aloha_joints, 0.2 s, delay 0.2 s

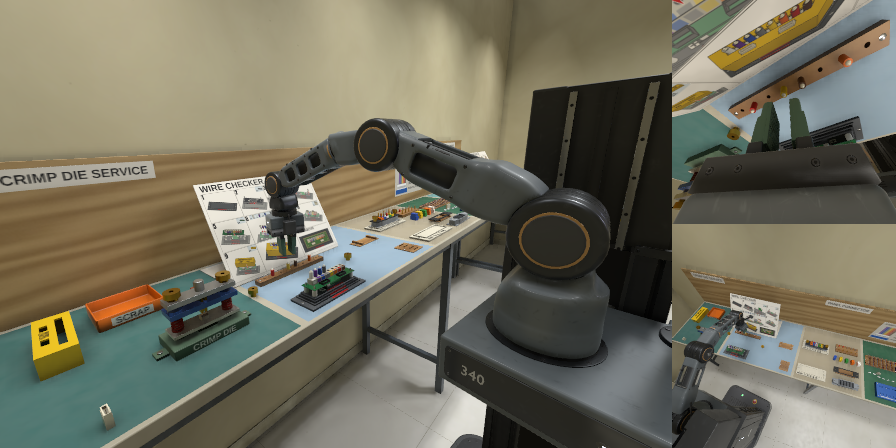R joints 82 60 52 0 67 21, 146 -608 75, 0 0 -100, -97 22 0, 17. Torso joints 467. Base. Camera 572 111 366, -63 -74 -26, -76 65 -3
[1.430, 1.045, 0.916, -0.001, 1.176, 0.366, 0.18, 0.467, 0.000, 0.000, 0.000]

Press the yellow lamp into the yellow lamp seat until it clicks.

[1.436, 1.122, 0.821, -0.001, 1.193, 0.361, 0.18, 0.467, 0.000, 0.000, 0.000]
